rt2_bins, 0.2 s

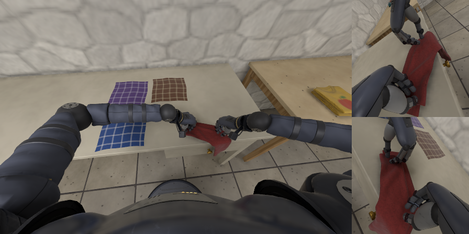R 388 -268 836, -10 -5 -99, 87 48 -11, 7, tips 15 36 125, 21 58 125, 4 58 125, -12 59 122, -28 60 110. L 433 -102 819, 0 0 -100, -34 94 0, 8, tips 15 -36 124, 21 -58 125, 4 -58 125, -12 -59 122, -28 -61 109. Base. Head -5 55. Camera 122 -6 1395, 57 -5 -82, -9 -100 0

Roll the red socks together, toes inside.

0 131 130 121 128 128 128 233 128 128 128 128 128 128 128 128 128 128 128 128 128 128 128 128 128 128 128 128 128 234 128 128 128 128 128 128 128 128 128 128 128 128 128 128 128 128 128 128 128 128
